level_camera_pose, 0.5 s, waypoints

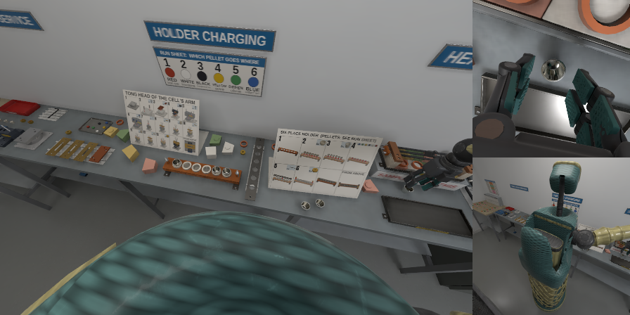R 815 702 365, 0 100 -2, 98 -1 -21, 52. Base. Camera 1637, 0 81 59, 100 0 0
R704676341500600498598499479052 B500500500

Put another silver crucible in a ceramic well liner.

R704686340
